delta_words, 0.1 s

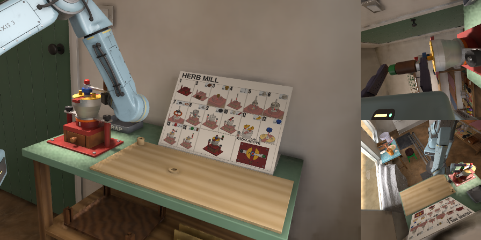R -230 227 967, -56 0 83, 0 100 0, 72. Base. Camera 429, 2 30 95, 100 -7 0

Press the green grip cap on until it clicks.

R right 0 B500500500
